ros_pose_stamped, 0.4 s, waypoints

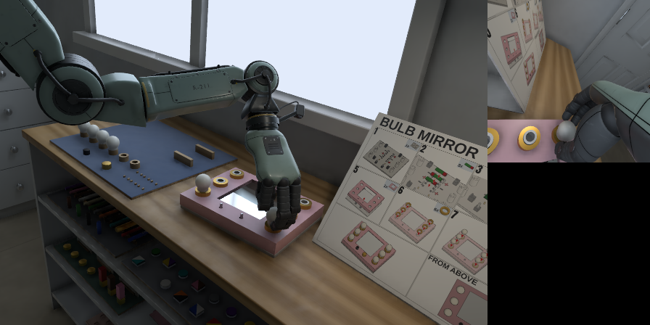R 548 -333 73, 0 0 -100, -50 -87 0, 40, tips 19 26 149, 31 85 150, 8 86 150, -13 49 76. Base. Camera -21 -716 498, 69 58 -43, 67 -74 9
pose: {position: {x: 0.5481, y: -0.3327, z: 0.0734}, orientation: {x: -0.967, y: 0.256, z: -0.002, w: 0.001}}
gripper: {position: 0.0404}
thumb: {thumb_x: 0.0195, thumb_y: 0.0264, thumb_z: 0.1486}
index: {index_x: 0.0306, index_y: 0.0854, index_z: 0.1502}
middle: {middle_x: 0.0077, middle_y: 0.0862, middle_z: 0.1500}
ring: {ring_x: -0.0134, ring_y: 0.0486, ring_z: 0.0764}
base: {forward: 0.0000, left: 0.0000, turn_left: 0.000}

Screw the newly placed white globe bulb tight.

pose: {position: {x: 0.5471, y: -0.3331, z: 0.0736}, orientation: {x: -0.999, y: 0.048, z: -0.001, w: 0.002}}
gripper: {position: 0.0406}
thumb: {thumb_x: 0.0198, thumb_y: 0.0260, thumb_z: 0.1486}
index: {index_x: 0.0307, index_y: 0.0855, index_z: 0.1502}
middle: {middle_x: 0.0077, middle_y: 0.0864, middle_z: 0.1500}
ring: {ring_x: -0.0134, ring_y: 0.0489, ring_z: 0.0780}
base: {forward: -0.0002, left: 0.0000, turn_left: -0.001}
